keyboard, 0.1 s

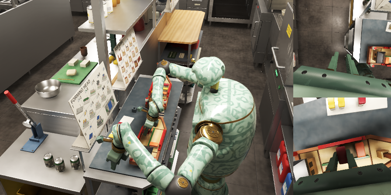R -27 1088 1218, -30 95 8, 25 0 97, 26. L -153 904 805, -23 97 11, 42 0 91, 24. Base. Camera 2081, -1 57 82, 100 2 0

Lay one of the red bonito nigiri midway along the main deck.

R> f1 x1
